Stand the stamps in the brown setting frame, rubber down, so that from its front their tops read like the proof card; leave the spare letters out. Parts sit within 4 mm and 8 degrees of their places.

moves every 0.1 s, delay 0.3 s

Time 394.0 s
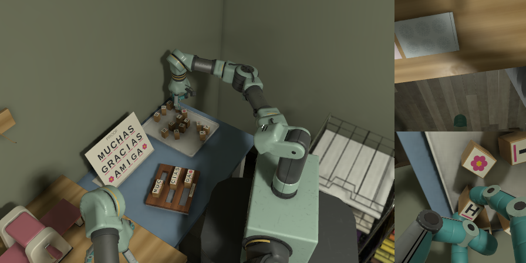C547 R480783550500600500403500477029t500527606i518509648m482509648e547728527 L451732351500600500522500597142t500582647i571459647m429459647e473685285

hold
hold
R501491499
R501484499
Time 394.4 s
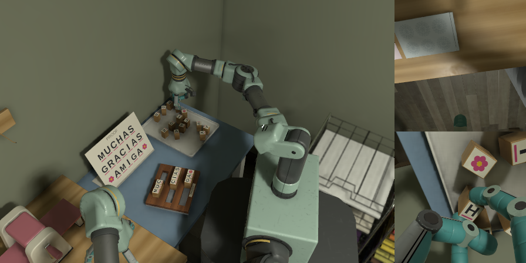C547 R480783550500600500403500477029t500527606i517509647m482509647e547729527 L451732351500600500522500597142t500582647i571459647m429459647e473685285

R501472499
R500465498500499500500
R500461495500495500500
R499464490500489500500
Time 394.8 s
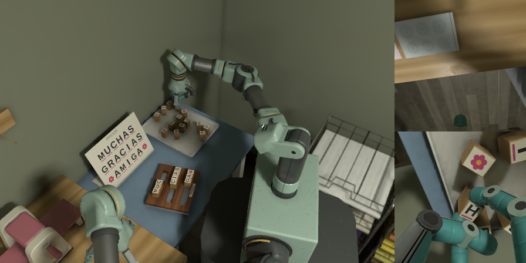C547 R480781550500600500403500477029t500527606i517509647m482509647e547728527 L451732351500600500522500597142t500582647i571459647m429459647e473685285

R498473482500478500500
R497483474500467500500
R495491466500456500500e500492499
R494496461500449500500
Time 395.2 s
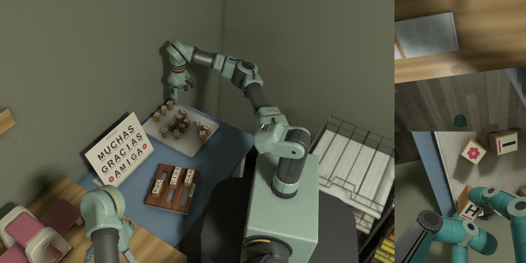C547 R480770549500600500404500473029t500527606i517509647m482509647e546723527 L451732351500600500522500597142t500582647i571459647m429459647e473685285

R492498457500445500500
R491498454500443500500
R491498452500442500500
R491498451500442500500
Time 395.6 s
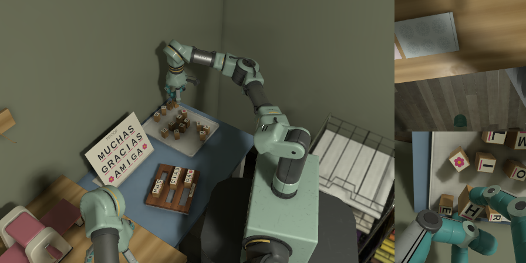C547 R478766540500600500424500435029t500527606i517509647m482509647e547720527 L451732351500600500522500597142t500582647i571459647m429459647e473685285

R490498451500442500500
R490499450500442500500
R491499449500441500500
R491498448499441500500
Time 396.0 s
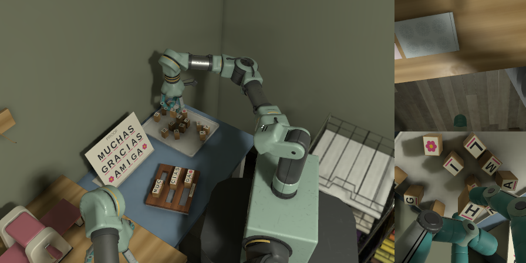C547 R475766525500600501479501402029t500527606i517509647m482509647e545719527 L450732351500600500522500597142t500582647i571459647m429459647e473685285

R491498448499441500500
R492498447499442500500
R492499446500442500500
R493499445500442500500
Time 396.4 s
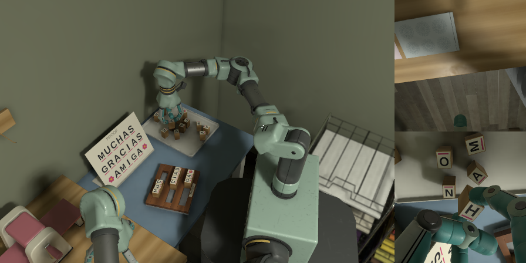C547 R472767509500600501544501410029t500527606i517509647m482509647e539718525 L450732351500600500522500597142t500582647i571459647m429459647e473685285

R494499445500441500500
R495498445500441500500
R496498445499441500500
R497499445499442500500
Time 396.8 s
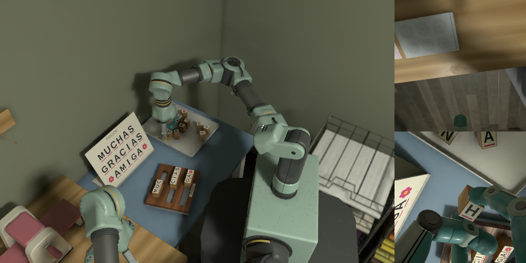C547 R469767491500600500590500456029t500527606i517509647m482509647e531715522 L450732351500600500522500597142t500582647i571459647m429459647e473685285

R499500446499442500500
R499501447500442500500
R500502448500444500500
R500503451500446500500
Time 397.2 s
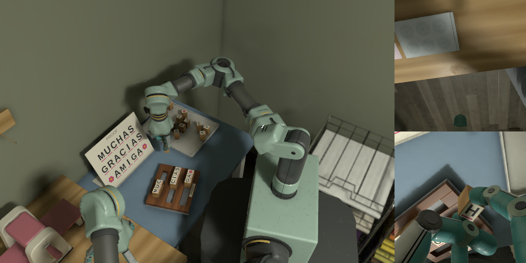C547 R467766474500600500598500522029t500527606i517509647m482509647e522713517 L450732351500600500522500597142t500582647i571459647m429459647e473685285

R501504456499451500500
R501505462499457500500
R501504471499467500500
R501503480500477500500
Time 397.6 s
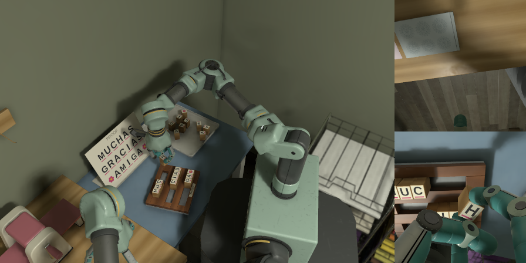C547 R466767457500600501565499576029t500527606i517509647m482509647e511710510 L450732351500600500522500597142t500582647i571459647m429459647e474685285

R501501489500487500500
hold
hold
hold
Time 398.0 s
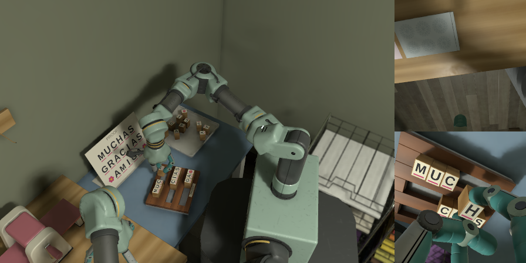C547 R466769446500600500528500596029t500527606i517509647m482509647e505709504 L450732350500600500522500597142t500582647i571459647m429459647e474685285

hold
hold
hold
hold
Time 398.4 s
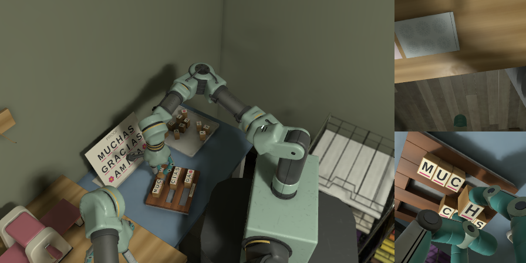C547 R466769445500600500523499597029t500527606i517509647m482509647e504709503 L450732351500600500522500597142t500582647i571459647m429459647e474685285

R502500501
hold
hold
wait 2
R500500500
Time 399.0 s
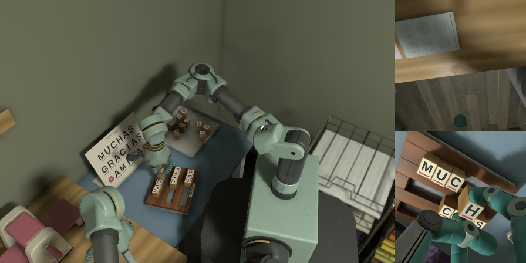C547 R466770445500600500523500597029t500527606i517509647m482509647e504709504 L450732350500600500522500597142t500582647i571459647m429459647e474685285

R500503500501499500500
R500509500502499500500
R501514499
R501518499
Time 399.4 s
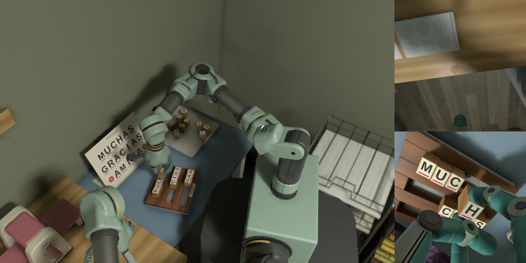C547 R466770445500600500523499597029t500527606i517509647m482509647e504709504 L450732350500600500522500597142t500582647i571459647m429459647e474685285

R501520499
R501519499
R501516499
R501512499
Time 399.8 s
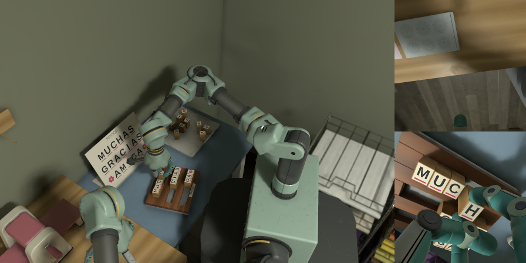C547 R466775445501600502523498597029t500527606i517509647m482509647e503711503 L450732350500600500522500597142t500582647i571459647m429459647e474685285

R501508499
R501504499
hold
R501500500
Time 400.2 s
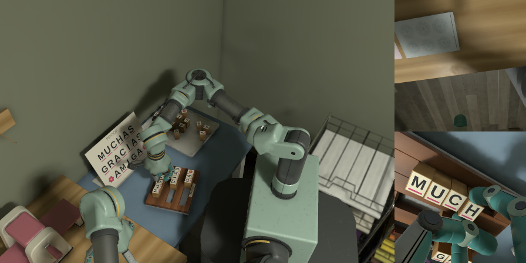C547 R466780444500600502523498597029t500527606i517509647m482509647e502715503 L450732351500600500522500597142t500582647i571459647m429459647e474685285

hold
hold
hold
Ri505503500m494503500
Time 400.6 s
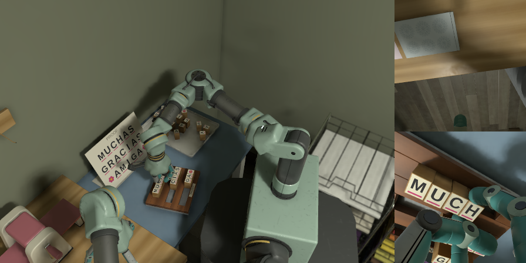C547 R466781444500600502523498597029t500527606i517509647m482509647e502715503 L450732350500600500522500597142t500582647i571459647m429459647e474685285

Ri508505500m491505500
Ri511506500m490506500
Ri506503500m495503500
Ri499500500m502500500
Ri495498500m506497500
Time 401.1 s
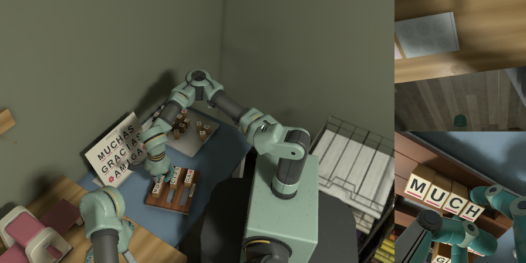C547 R466781444500600502523498597034t500527606i520511647m479511647e502715503 L450732350500600500522500597142t500582647i571459647m429459647e474685285

Rm508496500
Rm504498500
Rm501500500
Rm498501500
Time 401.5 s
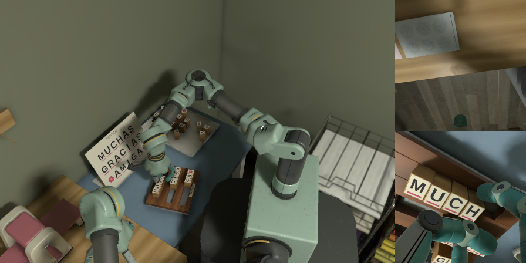C547 R466781444501600502523498597039t500527606i524514647m476513647e502715503 L450732350500600500522500597142t500582647i571459647m429459647e474685285

hold
Rm499501500
hold
hold
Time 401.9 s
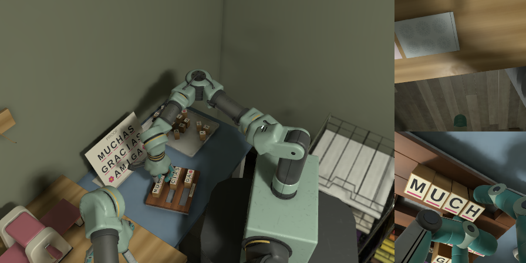C547 R466781444500600502523498597034t500527606i521512647m480511647e502715503 L450732350500600500522500597142t500582647i571459647m429459647e474685285

R501493500
R501487501
R502480506500503501500
R503477514500507500500
R505480529499515500500
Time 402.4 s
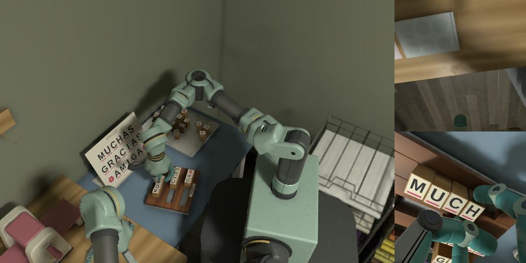C547 R466781444501600502523498597035t500527606i521512647m479512647e502715503 L450732350500600500522500597142t500582647i571459647m429459647e474685285

R507486544499523500500
R509492559499531500500
R510496570500536501500
R512499577500540500500
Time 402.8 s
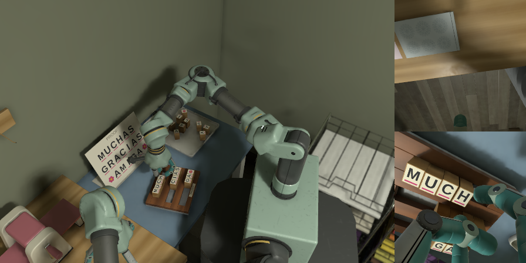C547 R466775448500600502529498596035t500527606i521512647m479512647e505712505 L450732350500600500522500597142t500582647i571459647m429459647e474685285

R513501580500541500500
R513504579500541500500
R513506576500539501500
R512507568500535501500
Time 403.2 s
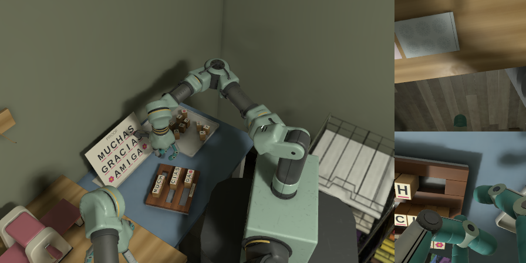C547 R469773469500600501562499578035t500527606i521512647m479512647e520713516 L450732351500600500522500597142t500582647i571459647m429459647e474685285

R511507560500531500500
R508506546501524500500
R506504532501517500500
R504501518
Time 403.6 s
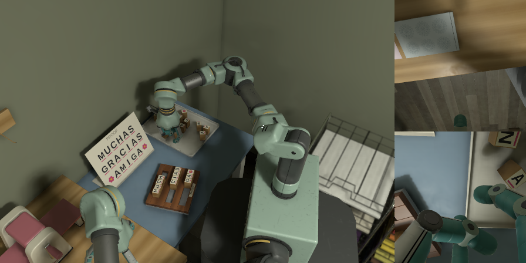C547 R473775494500600500590500543035t500527606i521512647m479512647e537716524 L451732351500600500522500597142t500582647i571459647m429459647e474685285

hold
hold
hold
hold
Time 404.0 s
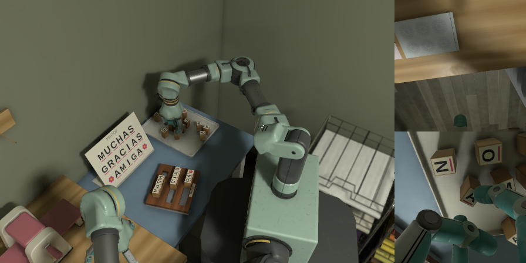C547 R475777507500600500598500522035t500527606i521512647m479512647e543718526 L450732351500600500522500597142t500582647i571459647m429459647e473685285

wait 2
R500499498
hold
R500498498
hold
R501498499
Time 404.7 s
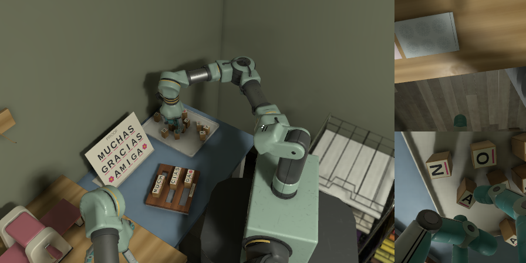C547 R475777508500600500598500521035t500527606i521512647m479512647e543718526 L451732351500600500522500597142t500582647i571459647m429459647e473685285

hold
hold
R500503499
R498508498
R498512498
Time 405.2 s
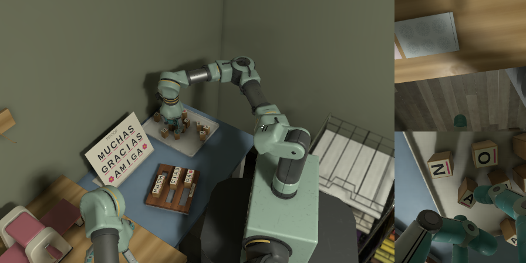C547 R475777508500600500598500521035t500527606i521512647m479512647e543718526 L451732351500600500522500597142t500582647i571459647m429459647e473685285

R499513498
R500511499
R501508499
hold
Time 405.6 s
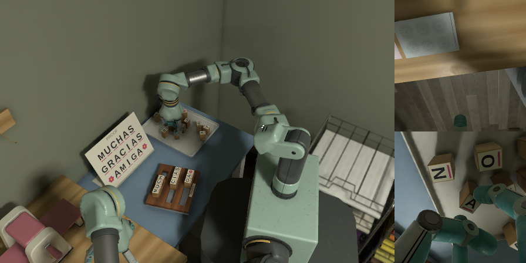C547 R474780507500600500598500521035t500527606i521512647m479512647e542719526 L451732351500600500522500597142t500582647i571459647m429459647e473685285

hold
hold
hold
R501499500i495497500m504497500
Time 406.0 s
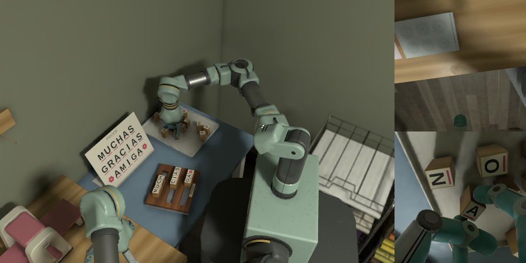C547 R474783507500600500598500521035t500527606i521512647m479512647e542721526 L451732351500600500522500597142t500582647i571459647m429459647e473685285

hold
Rm504498500
Ri496498499m504499499
Ri495498499m506499499
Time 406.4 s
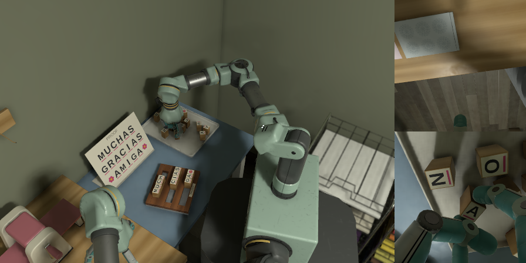C547 R474783507500600500598500521032t500527606i520511647m480511647e542721526 L451732351500600500522500597142t500582647i571459647m429459647e473685285

Ri493498498m508498498
Ri492498497m510498497
Ri491499497m511498497
Ri490499496m512499496
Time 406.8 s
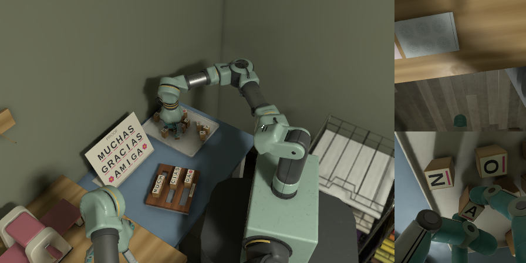C547 R474783507500600500598500521030t500527606i518509647m482510647e542721526 L451732351500600500522500597142t500582647i571459647m429459647e473685285

hold
hold
R501492499
R501484499
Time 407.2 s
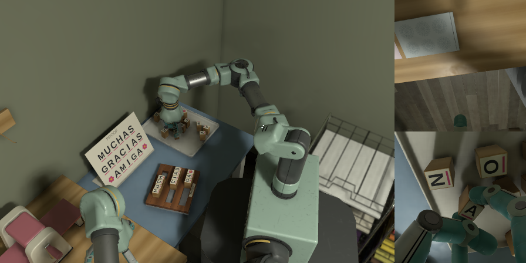C547 R474783507500600500598500521029t500527606i518509647m483509647e542721526 L451732351500600500522500597142t500582647i571459647m429459647e473685285

R500473499
R500465498
R500461493500497500500
R499463485500492500500
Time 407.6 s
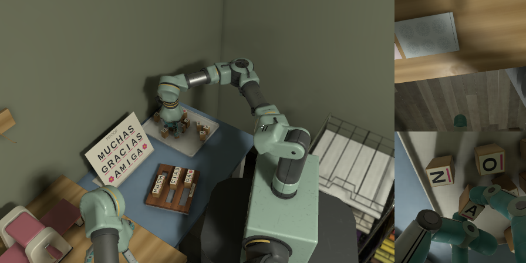C547 R474780507500600500598500521029t500527606i518509647m483509647e542720526 L450732351500600500522500597142t500582647i571459647m429459647e473685285

R497473470500484500500
R495484457500477500500
R494492443500469500500e471489489
R493496434500464499500
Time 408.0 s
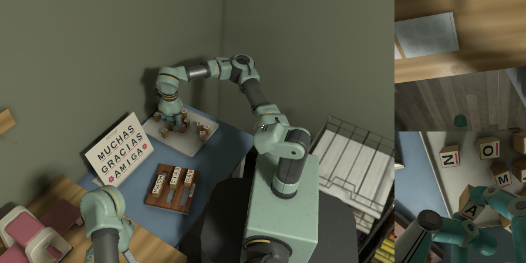C547 R474769505500600500597500526029t500527606i518509647m483509647e542715526 L451732351500600500522500597142t500582647i571459647m429459647e473685285

R492499429500461499500
R492501427500460500500
R493503429500460500500
R494504432499462500500
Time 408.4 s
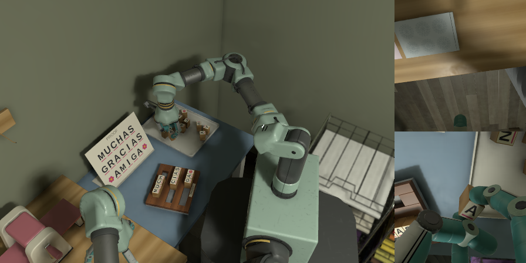C547 R471766487500600500582500557029t500527606i518509647m483509647e534712523 L451732351500600500522500597142t500582647i571459647m429459647e473685285

R495504438499466500500
R496504446499470500500
R497504459499477500500
R499503471499483500500
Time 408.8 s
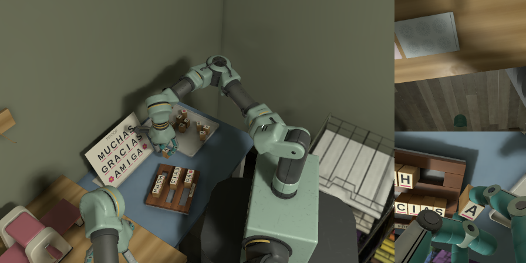C547 R469768464500600501550499587029t500527606i518509647m483509647e519709515 L450732351500600500522500597142t500582647i571459647m429459647e473685285

R500502484
hold
hold
hold
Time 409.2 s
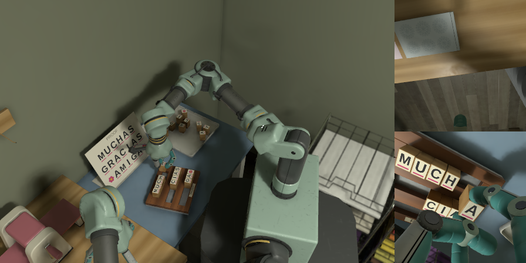C547 R467769451500600500526500597029t500527606i518509647m483509647e509709508 L450732350500600500522500597142t500582647i571459647m429459647e473685285

hold
hold
hold
hold
R501499501
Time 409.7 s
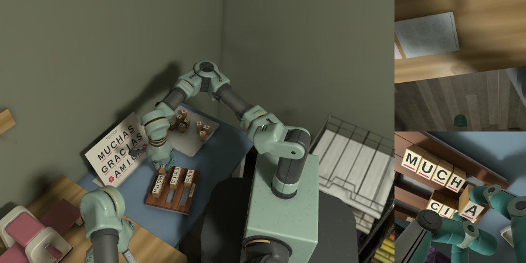C547 R467770450500600500524500597029t500527606i518509647m483509647e508709507 L450732351500600500522500597142t500582647i571459647m429459647e473685285

hold
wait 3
R501500500499500500500
R500502500498501499500
R500508500
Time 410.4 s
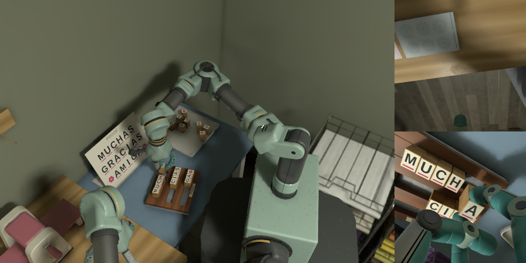C547 R467770450500600500524500597029t500527606i518509647m483509647e508709507 L450732351500600500522500597142t500582647i571459647m429459647e473685285

R501513500
R501518500
R502521500
R501519499
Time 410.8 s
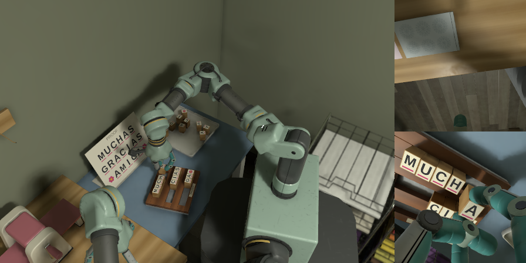C547 R467771450501600498525502597029t500527606i518509647m483509647e508710508 L450732351500600500522500597142t500582647i571459647m429459647e473685285

R501516498
R500511497
R500508498
hold
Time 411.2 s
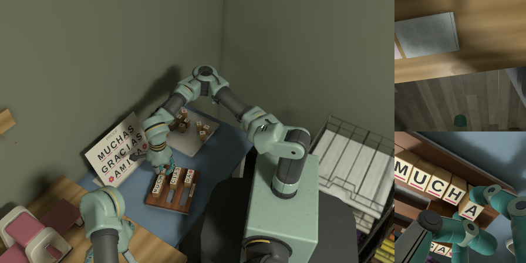C547 R467778450501600498525502597029t500527606i518509647m483509647e508714508 L450732351500600500522500597142t500582647i571459647m429459647e473685285

R501502499
hold
R501499500
hold
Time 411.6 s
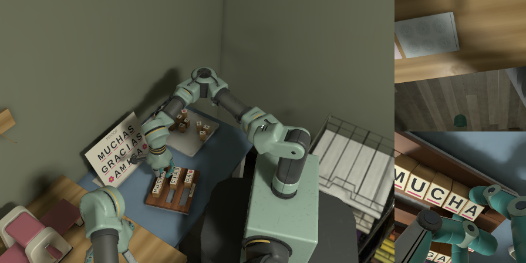C547 R467781449501600498525502597029t500527606i518509647m483509647e507716508 L450732351500600500522500597142t500582647i571459647m429459647e473685285

hold
Ri506503500m494503500
Ri509505500m491505500
Ri510506499m490506499
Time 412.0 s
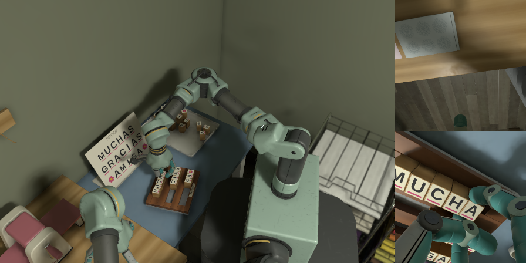C547 R467781449501600498525502597029t500527606i518509647m483509647e507717508 L450732351500600500522500597142t500582647i571459647m429459647e473685285

Ri504503500m495503500
Ri498500500m501500500
Ri495498500m504498500
hold
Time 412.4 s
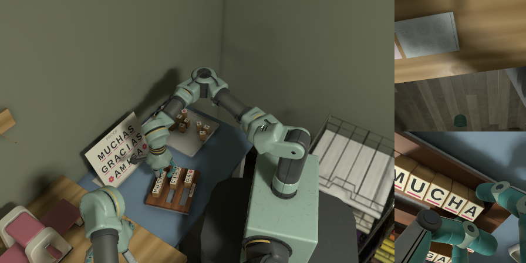C547 R467781449501600498525502597041t500527606i526514646m475514647e507717508 L450732351500600500522500597142t500582647i571459647m429459647e473685285

hold
hold
R501493500
R502487500500501500500
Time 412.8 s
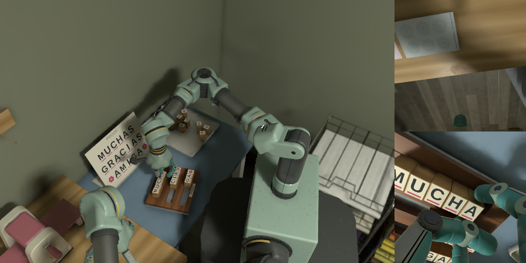C547 R467781449501600498525502597036t500527606i522512646m478513647e507717508 L450732351500600500522500597142t500582647i571459647m429459647e473685285

R503480505500503500500
R507477512500506500500
R513481526500513500500
R519487541500520500500
R525494555500527500500
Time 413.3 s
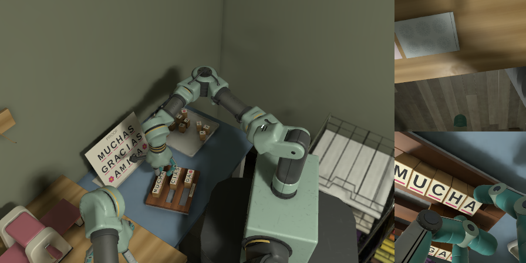C547 R467778450501600498526502597036t500527606i522512646m478512647e507715508 L450732351500600500522500597142t500582647i571459647m429459647e473685285

R529497565501532500500
R532498571501535500500
R534499573501536500500
R535500574501536500500
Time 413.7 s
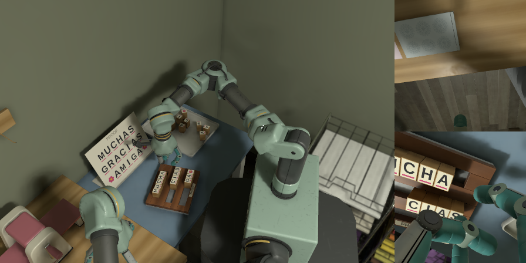C547 R472773461501600498544502590036t500527606i522512646m478512647e518713515 L450732350500600500522500597142t500582647i571459647m429459647e473685285

R534502574501536500500
R534503573501536499500
R532505570502534499500
R530506563502531499500
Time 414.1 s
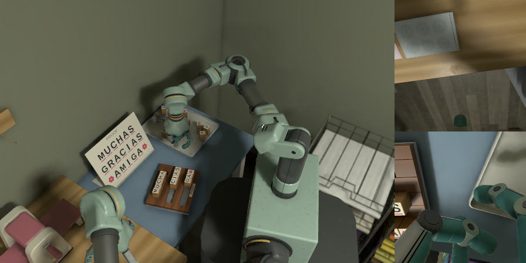C547 R482773484500600498575502566036t500527606i522512646m478512647e541716525 L451732351500600500522500597142t500582647i571459647m429459647e473685285

R526507554502527500500
R521506541501521500500
R515504529501515500500
R509502516
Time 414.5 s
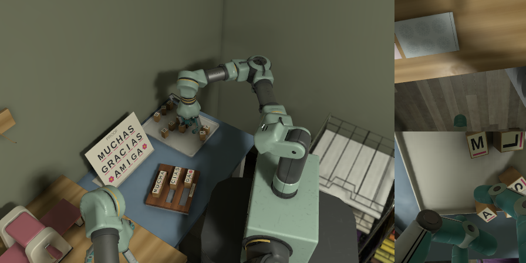C547 R493775508500600499595501532036t500527606i522512646m478512647e560720529 L451732351500600500522500597142t500582647i571459647m429459647e473685285

R504500507
hold
hold
hold
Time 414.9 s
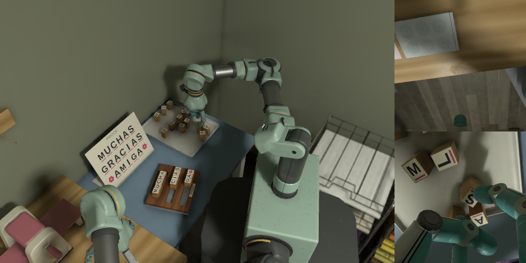C547 R498777519500600500599500513036t500527606i522512646m478512647e568722529 L451732351500600500522500597142t500582647i571459647m429459647e473685285

hold
R501498499500500500500
R501499499
R499503499
